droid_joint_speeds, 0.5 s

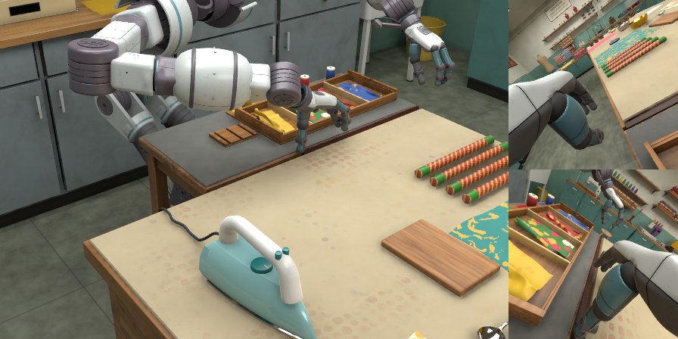R joints -38 112 71 106 129 -46 -49, 712 -256 31, 6 19 -98, 35 92 20, 119, tips 22 -14 152, 30 130 153, 6 130 155. L joints 144 52 -108 106 59 -40 52, 865 166 76, 27 -10 -96, -90 34 -29, 44, tips 21 -26 153, 30 -90 155, 6 -90 154. Torso joints 276. Base. Camera 1340 -1619 808, -45 73 -51, 85 52 0

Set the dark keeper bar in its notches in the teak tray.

[0.00, 0.07, -0.01, 0.00, -0.02, 0.05, 0.06, 0.00, 0.000, 0.000, 0.000, 0.000, 0.000, 0.000, 0.000, 0.000, 0.000, 0.00, 0.00, 0.00, 0.00, 0.00, 0.00, 0.00, 0.63, 0.000, 0.000, 0.000, 0.000, 0.000, 0.000, 0.000, 0.000, 0.000, 0.000, 0.000, 0.000, 0.000]
